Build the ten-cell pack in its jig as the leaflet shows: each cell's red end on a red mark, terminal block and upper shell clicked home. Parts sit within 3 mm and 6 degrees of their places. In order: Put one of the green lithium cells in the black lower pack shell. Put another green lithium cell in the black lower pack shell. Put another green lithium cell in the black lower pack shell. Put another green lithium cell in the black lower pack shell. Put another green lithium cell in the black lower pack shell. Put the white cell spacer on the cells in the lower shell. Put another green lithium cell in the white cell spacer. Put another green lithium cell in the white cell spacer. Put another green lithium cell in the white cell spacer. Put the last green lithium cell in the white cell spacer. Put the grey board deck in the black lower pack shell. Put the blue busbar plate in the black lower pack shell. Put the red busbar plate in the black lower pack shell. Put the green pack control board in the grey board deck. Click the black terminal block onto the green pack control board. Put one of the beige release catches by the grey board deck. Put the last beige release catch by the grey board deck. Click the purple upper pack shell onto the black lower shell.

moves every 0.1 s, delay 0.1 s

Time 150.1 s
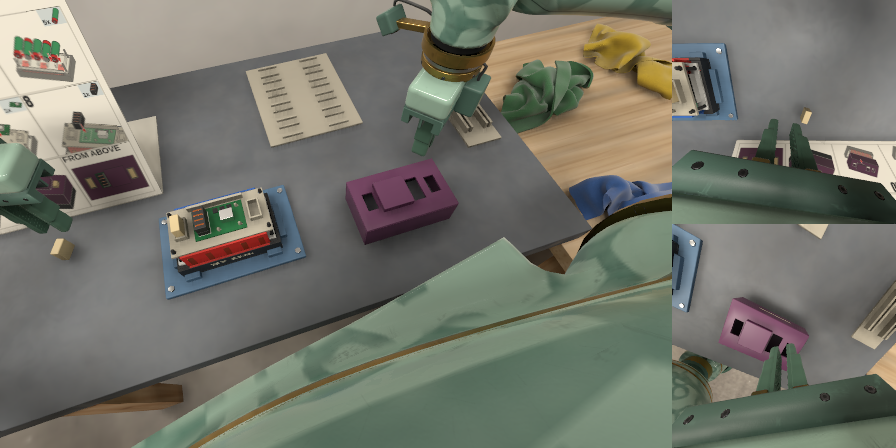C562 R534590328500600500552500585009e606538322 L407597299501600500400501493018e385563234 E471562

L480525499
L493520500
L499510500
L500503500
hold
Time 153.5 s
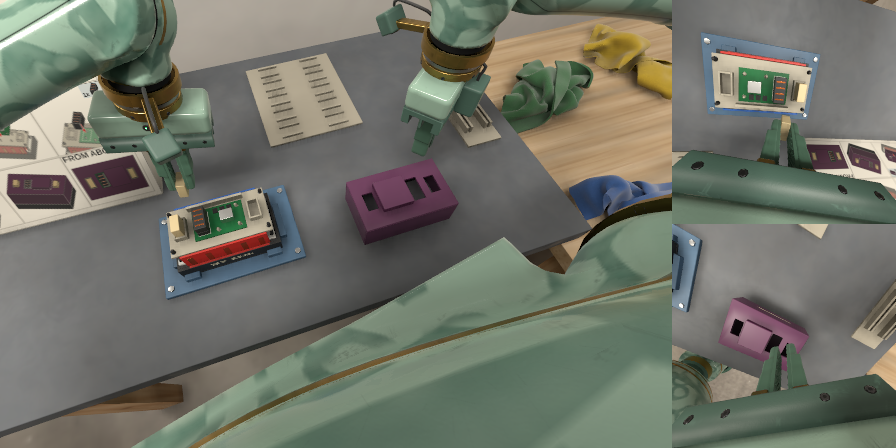C562 R534590328500600500552500585009e606538323 L454591312486598490404484477011e410544269 E471562

L543499491498495502500e532494515
L526511494
L510519497
L502514499
L501505500500500500500
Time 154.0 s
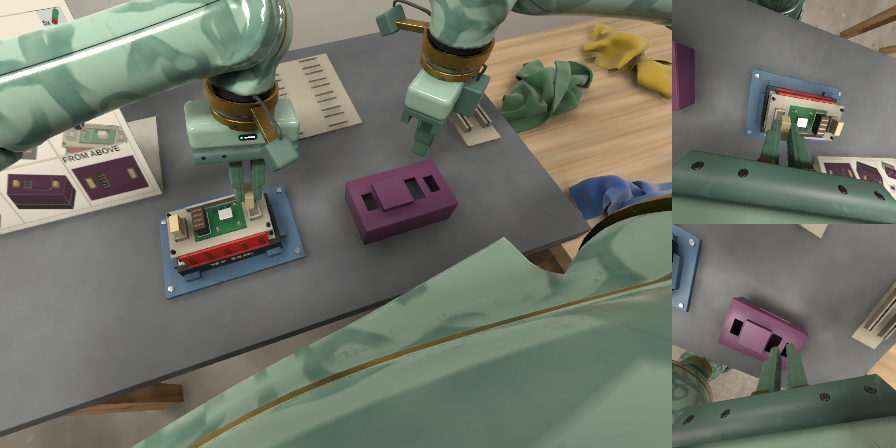C562 R534590328500600500552500585009e606538323 L474593309483597485407479470011e424542276 E471562

hold
hold
hold
hold
L499501499
L499502499
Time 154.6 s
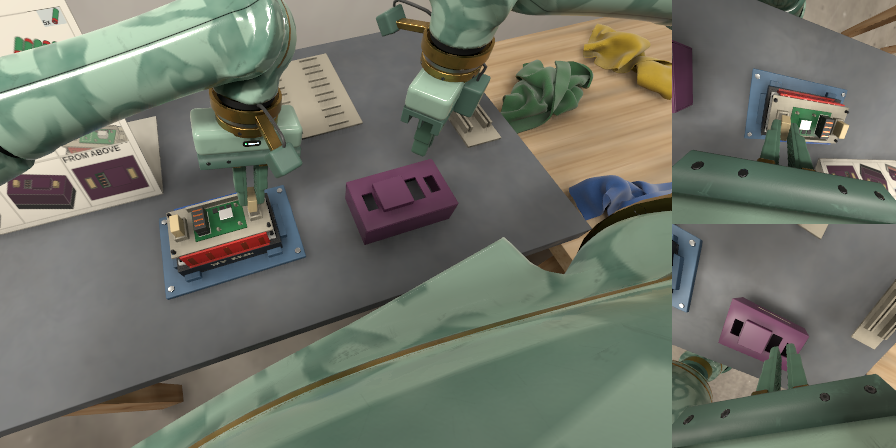C562 R534590328500600500552500585009e606538322 L474595309483597485407479470011e424544276 E471562

L499503500
L499503500
L500503499
L500503500
L501502501
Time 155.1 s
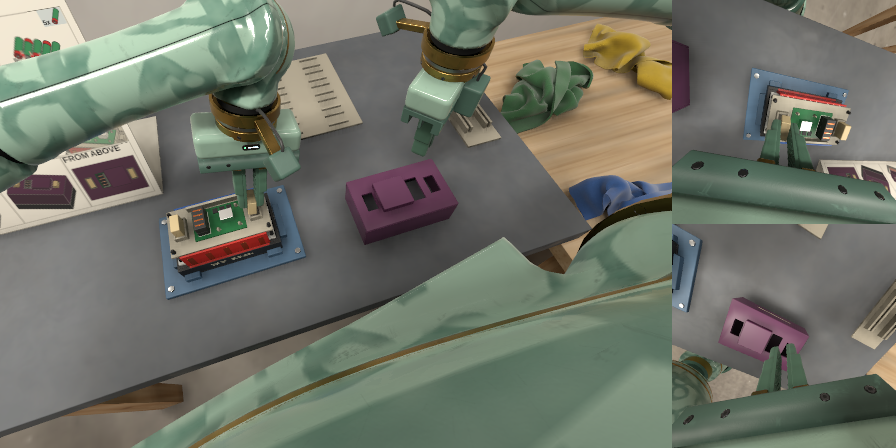C562 R534590328500600500552500585009e606538322 L474596309483597485407479470011e424545276 E471562

L502501502500500499500
L501501501503500496500
L499502500506499494500
L498503498508499493500
L499503498508500492500
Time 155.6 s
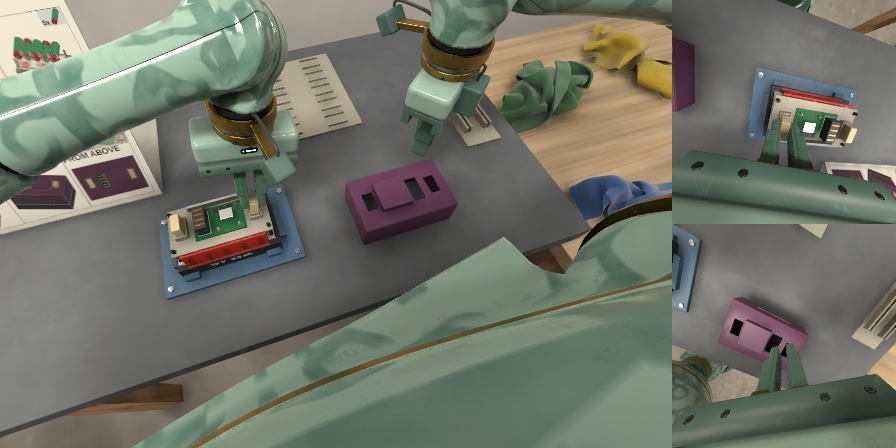C562 R534590328500600500552500585009e606538322 L474597309488599489406485469011e421548274 E471562

L499503498507500493500
L499503498506500494500
L500502499
L500501500501500499500
hold
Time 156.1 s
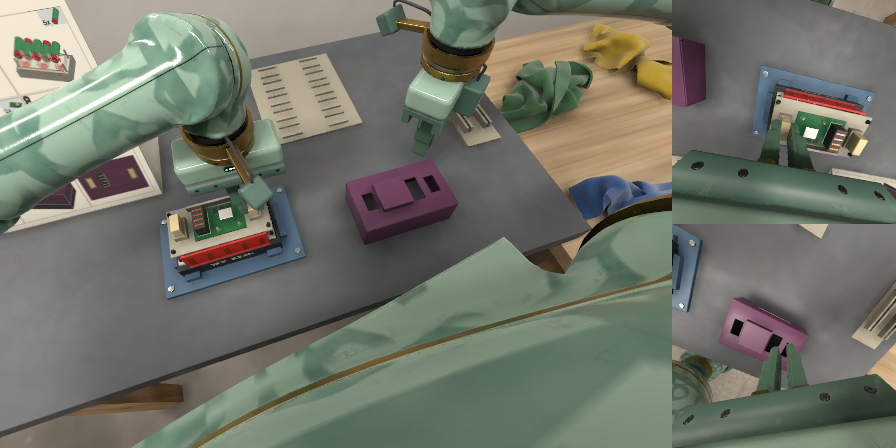C562 R534590328500600500552500585009e606538323 L474599309500600501405500468011e414556269 E471562

hold
R497500497500493500540 L500500499500500500515
R495501493500484500540 L500498499500500500507
R492501490500475500540 L500486500
R490502487500469500540 L498473498500499500500e496481503
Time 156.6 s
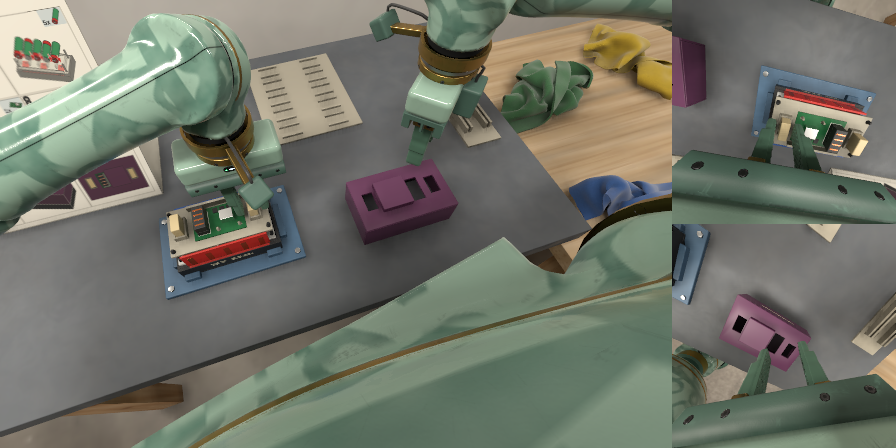C562 R533590327500600500542500591050e605539323 L474599309500600501405500468018e414556269 E471562

R489503486500465500540 L488472489500496500500
R489503487500463500520 L476478479500492500500
R490505489500467500500 L462489467500487499500
R492507491500475500500 L451499458499484500500
R495513493500486500500 L446503454498482500500e450498450
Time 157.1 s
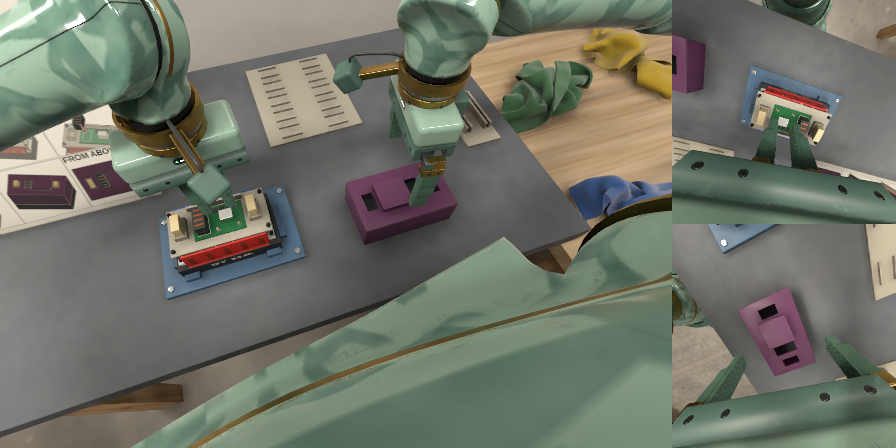C562 R527592320500600500479500598110e599539327 L464588300500600502410501457018e402546263 E471562

R497517495 L446504452498481500500e453501442
R498512497 L448505453499482500500
L451504457499483500500
L460503465498486500500
R501500499 L472502474498490500500
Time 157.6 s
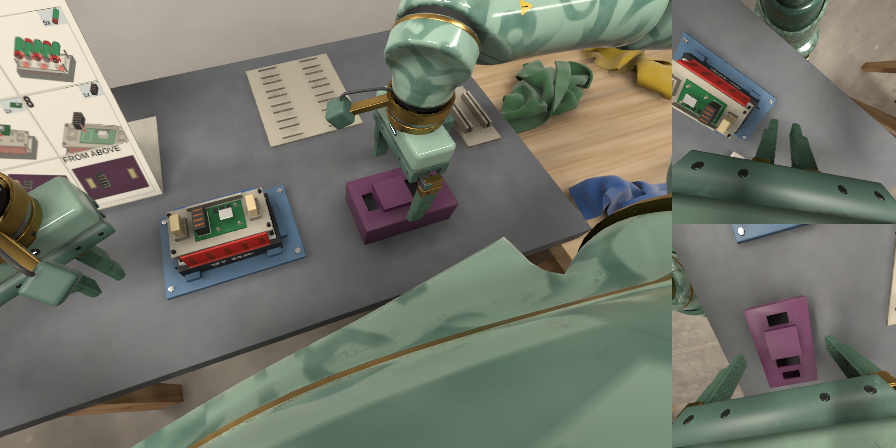C562 R525598318500600500467500595110e597542329 L436589276501600502429502430018e379545231 E471562

L486502486
hold
L499500500
hold
hold
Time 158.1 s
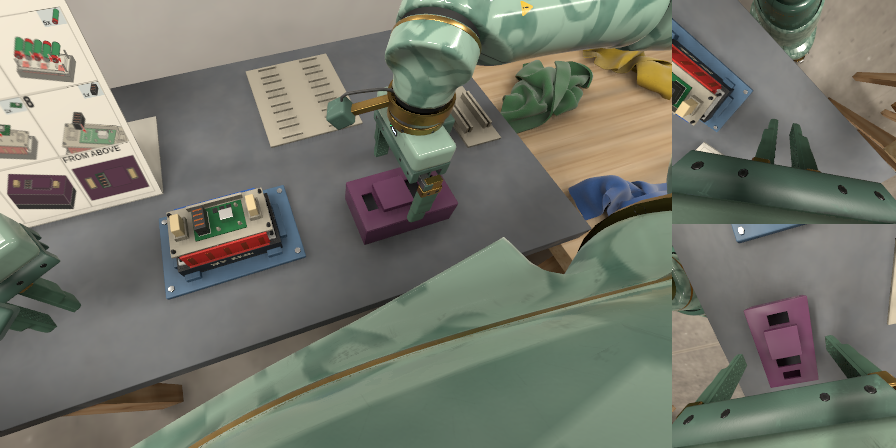C562 R525598318500600500468500595110e597542329 L428590269501600500435501424018e375545220 E471562

hold
R499508500500500501500
R499516500499501501500
R499520500
R499522500
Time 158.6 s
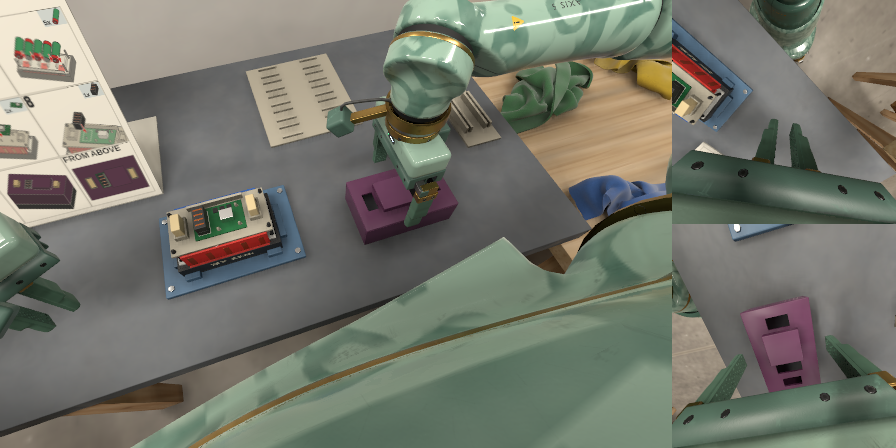C562 R525603318500600499468501595110e597543328 L428590269501600500435500424018e375545220 E471562

R500521499
R501519499
R500511500
hold
R500500499
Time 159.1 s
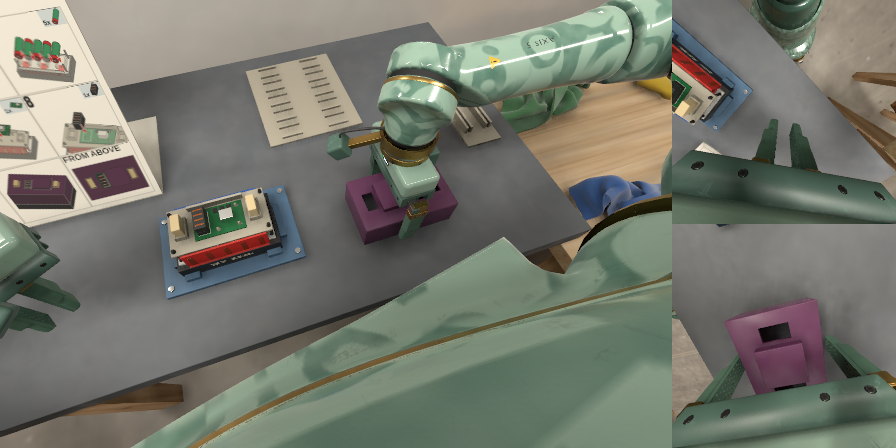C562 R525612318500600499468501595110e596548328 L428590269501600500435500424018e375545220 E471562

hold
R501500500500500500472
hold
R500499500
hold
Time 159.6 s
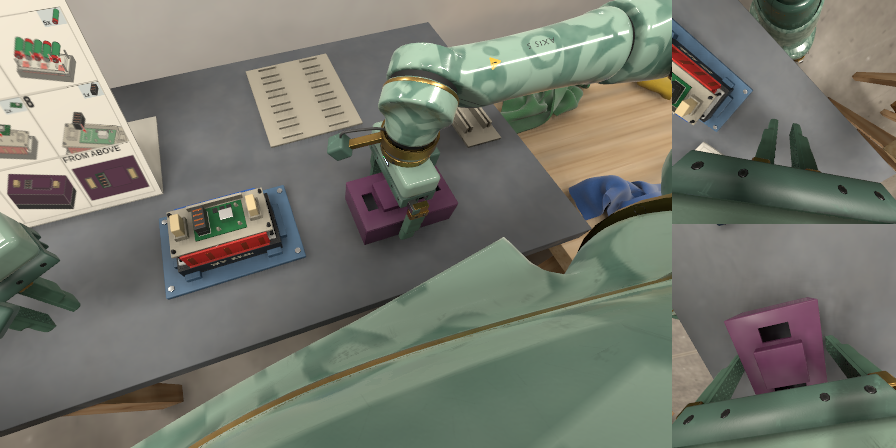C562 R525612318500600499468501595110e596548328 L428590269501600500435500424018e375545220 E471562

hold
hold
hold
hold
R500497499
R499486499
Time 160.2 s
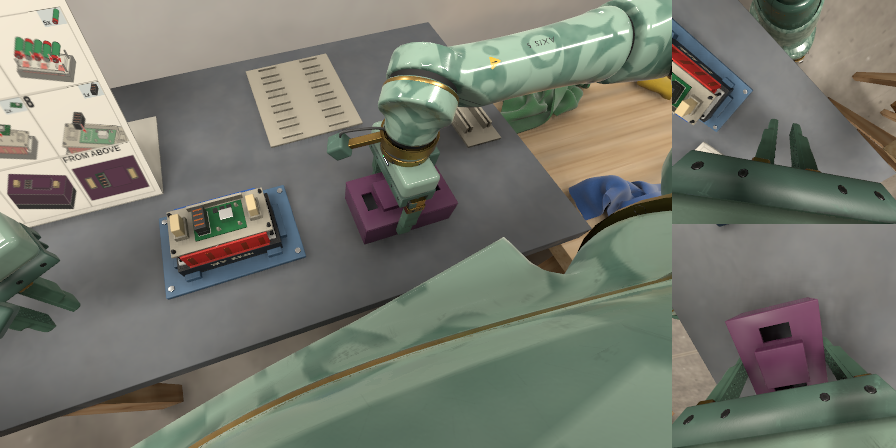C562 R525612318500600499468501595092e596548328 L428590269501600500435500424018e375545220 E471562

R498474500500501500500
R493472499500509500500
R487477497500518499500
R481484496500529499500
R477488495500538499500
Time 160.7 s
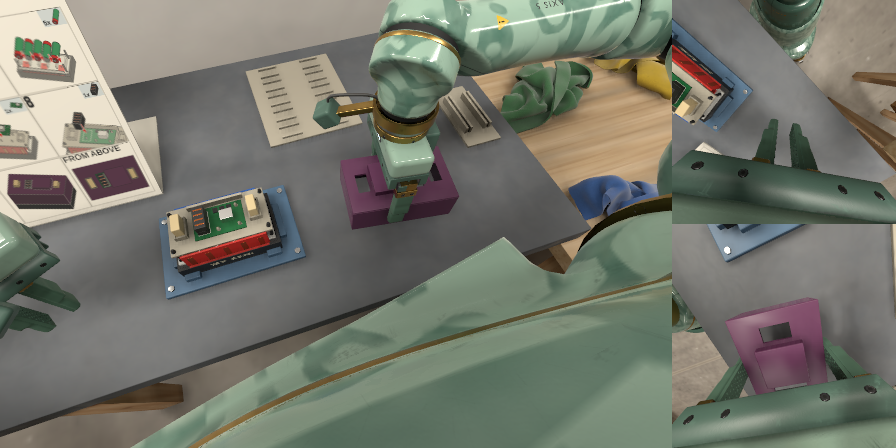C562 R521600317500600500488500599092e593545330 L428590269501600500435500424018e375545220 E471562

R474489494500542499500
R472489494500543500500
R472490494500543500500
R472490494500543499500
R472489494500543499500
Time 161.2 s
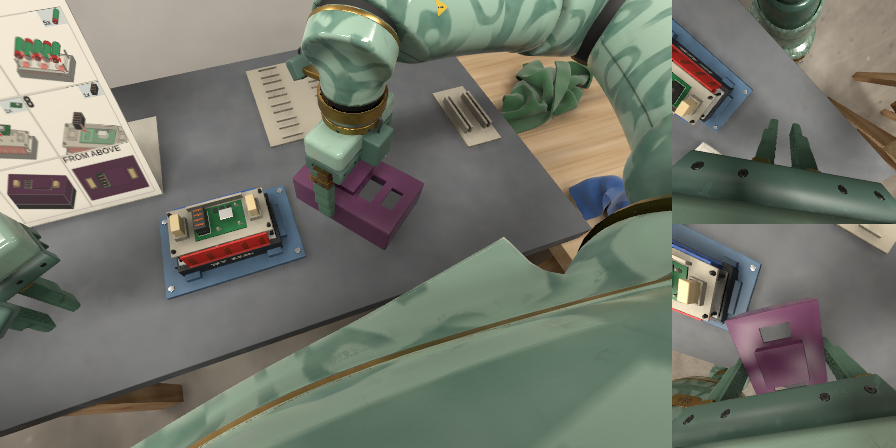C562 R506595314501600499564501577092e576549336 L428590269500600500435500424018e375545220 E471562

R471489494500543500500
R472489493499542500500e468504502
R472489493499542500500e469497502
R472489494500543500500e471495502
R472490494500543500500e471495500
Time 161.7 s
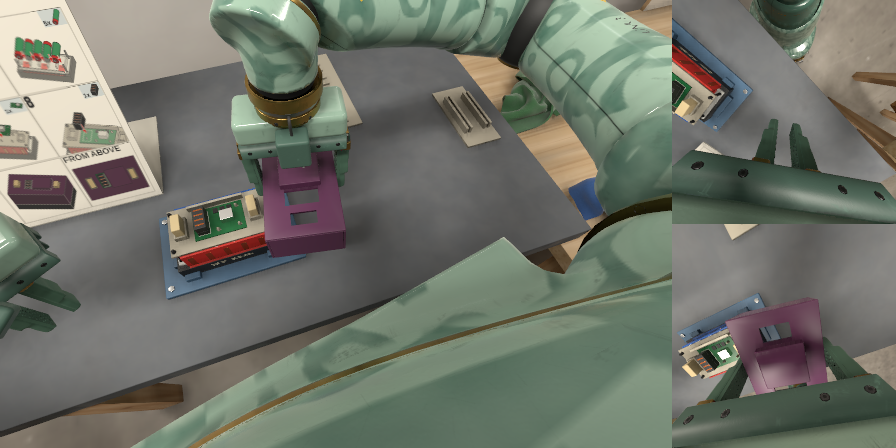C562 R492589311500600497599500514092e557551338 L428590269500600500435500424018e375545220 E471562

R471489494500543501500e472492500
R471489494500543501500e472493498
R472488494499543501500e473493497
R473489495499543501500e475490496
R476492495500541500500e478494496
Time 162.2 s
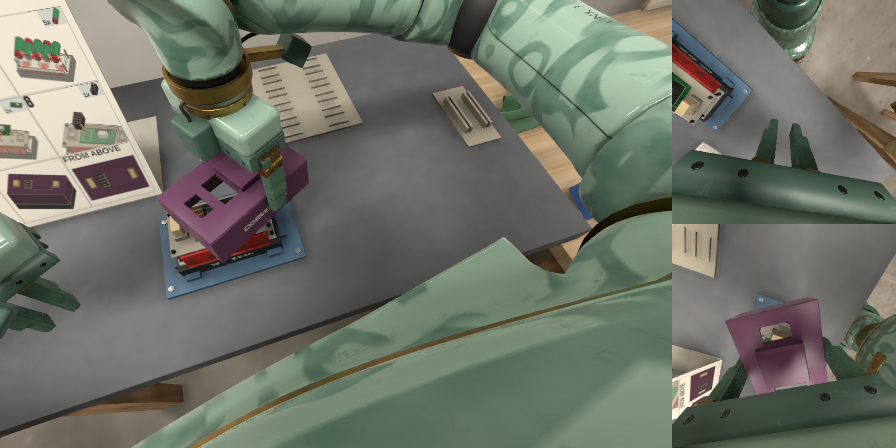C562 R474583308497600497572500431092e541548337 L428590269501600500435500424018e375544220 E471562

R481497496500537500500e482497496
R485508497500525501500e488505496
R488519497500512501500e493513495
R494525498
R498524499500501501500
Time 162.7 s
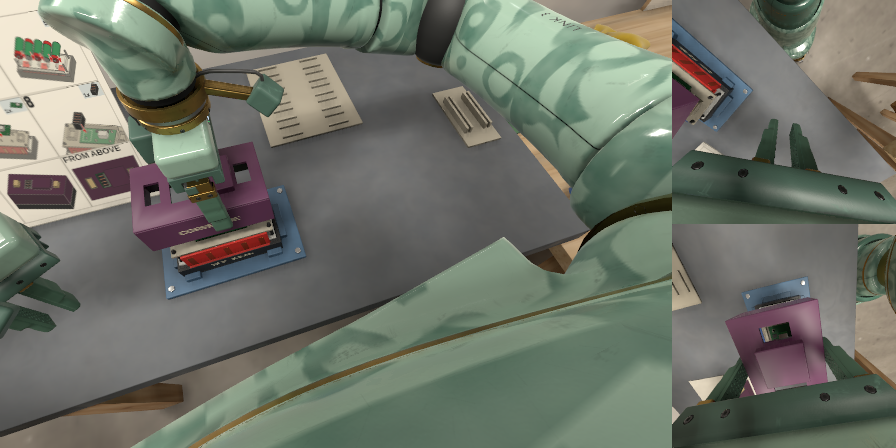C562 R465588306496600499532500405092e532548335 L428590269501600500435500424018e375545220 E471562

R501515499
R501505500500500500500
hold
R500499499
hold
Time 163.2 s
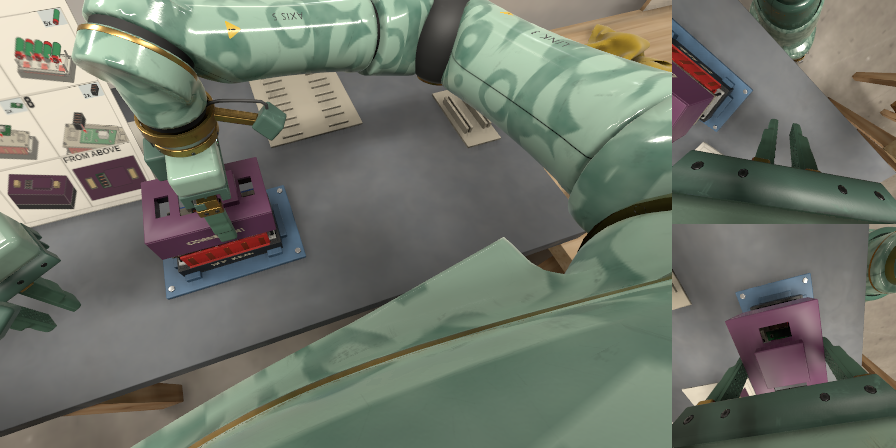C562 R465593306496600499531500405092e533553334 L428590269501600500435500424018e375545220 E471562

hold
R501503500
R502506501
R502505501501500500500
R501503500
R500503499
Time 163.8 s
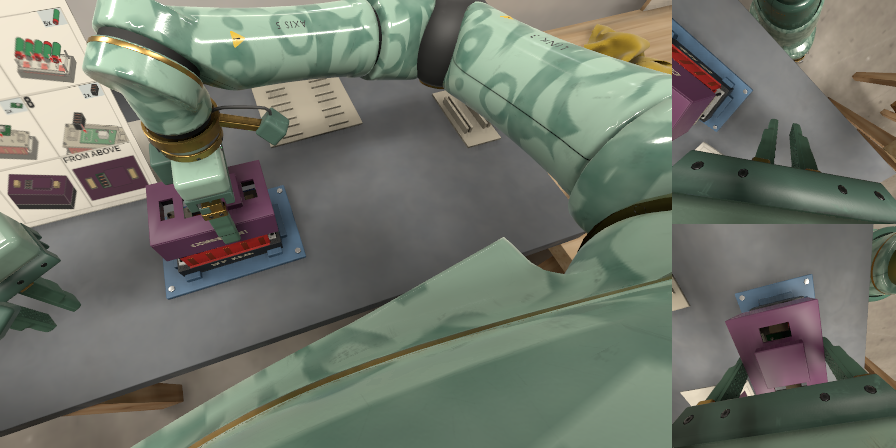C562 R466596306496600500531501405092e533554334 L428590269501600500435500424018e375545220 E471562

R500503499
R499502499
R498501499
R499501499500501498500
R500502500501501497500
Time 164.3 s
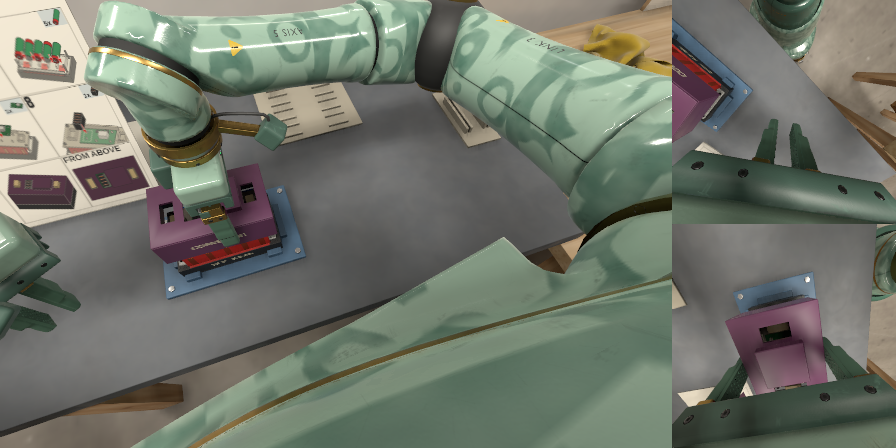C562 R465597306497600500531501405092e533555333 L428590269501600500435500424018e375545220 E471562

R500502500501500498500
R500502499
hold
hold
hold
R501505500
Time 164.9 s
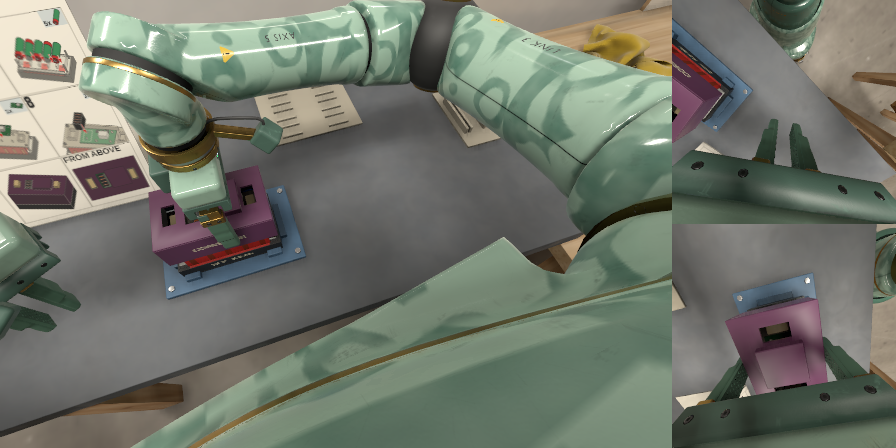C562 R465598306499600500531501405092e531555333 L428590269501600500435500424018e375545220 E471562

R501510500
R501512500
R500511500
R500507499501500501500
hold
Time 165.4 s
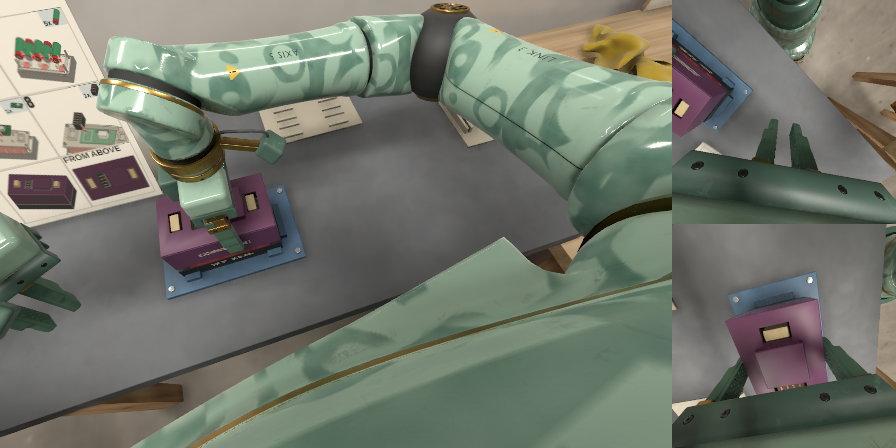C562 R465603306500600500531501405092e532558332 L428590269501600500435500424018e375545220 E471562

hold
hold
R501503500
R500505500
R500505500
hold
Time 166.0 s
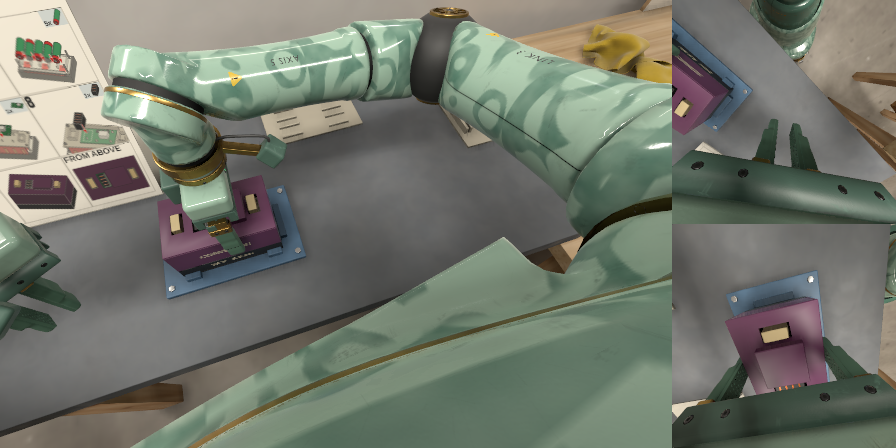C562 R465604306499600501531501405092e532558332 L428590269501600500435500424018e375545220 E471562

R501500500
R501497500
R501496500
hold
R500495499
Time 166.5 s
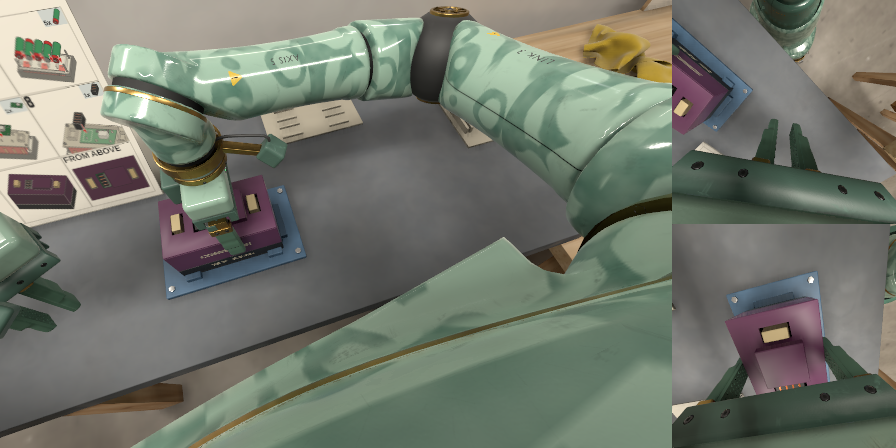C562 R465604306499600501531501405092e532558332 L428590269501600500435500424018e375545220 E471562

hold
hold
hold
R500496499500500500518
hold
hold
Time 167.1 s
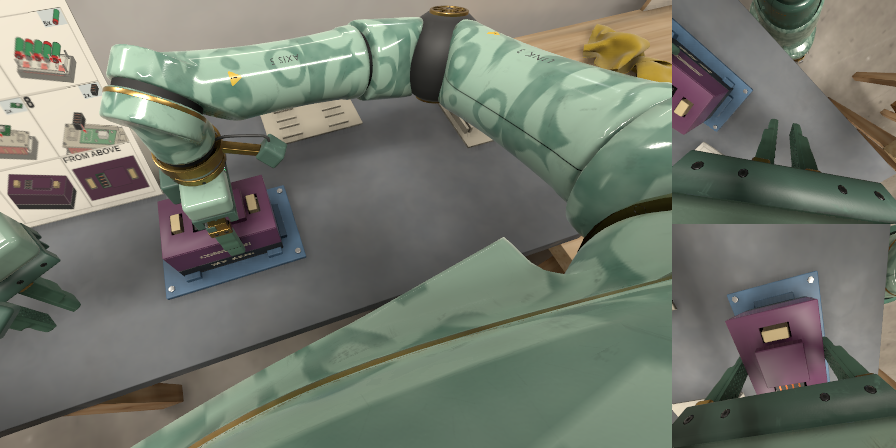C562 R465604306499600501531502405094e532558332 L428590269501600500435500424018e375545220 E471562

R501501500
R501498500
R502485499
R504470498
R510459495
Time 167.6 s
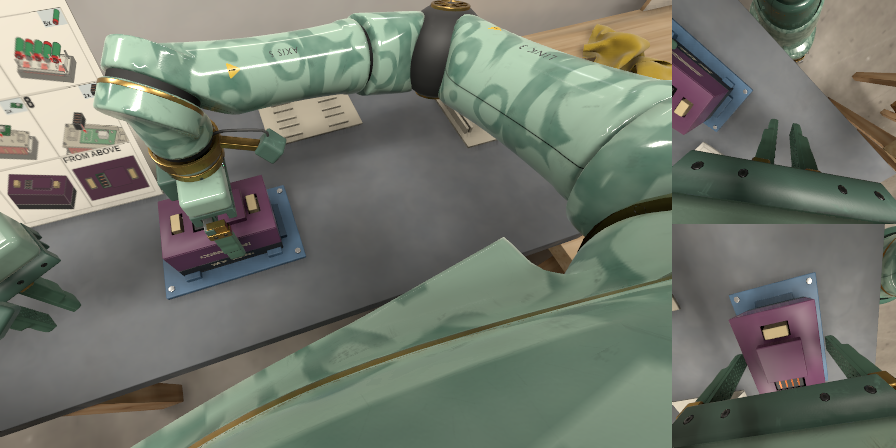C562 R465600306499600501531501405110e532556333 L428590269501600500435500424018e375545220 E471562

R515456493
R515464493
R511477495
R506489498
R502497499
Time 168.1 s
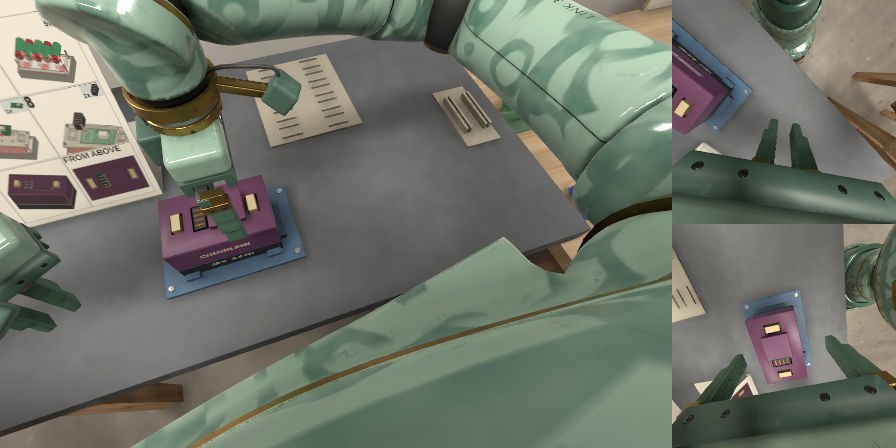C562 R471581303499600501531502405110e533544336 L428590269501600500435500424018e375545220 E471562

hold
hold
hold
hold
hold
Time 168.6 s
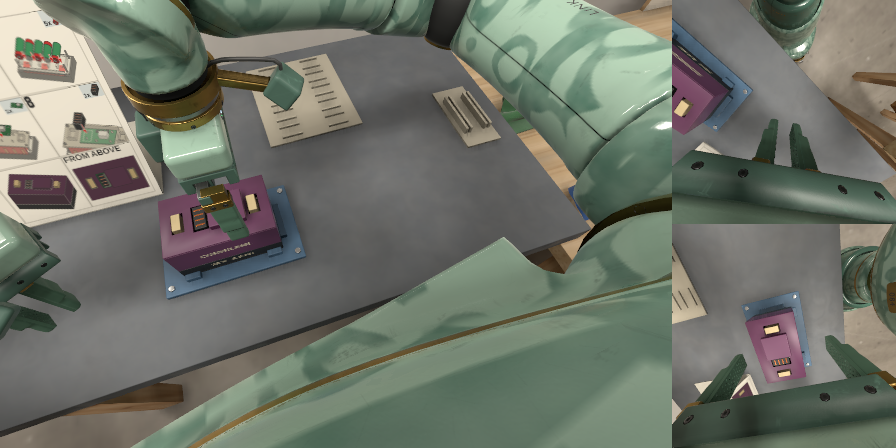C562 R472581303499600501531501405110e534544336 L428590269501600500435500424018e375545220 E471562

hold
hold
hold
hold
hold
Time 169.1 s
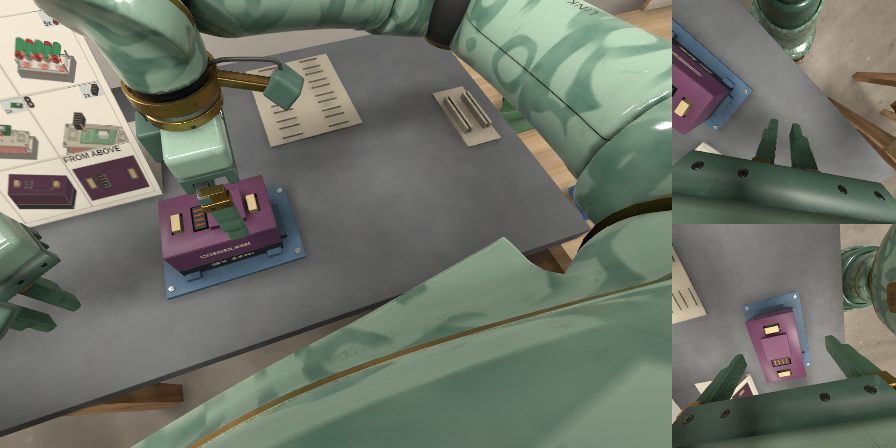C562 R472581303499600501531501405110e534544336 L428590269501600500435500424018e375545220 E471562

done
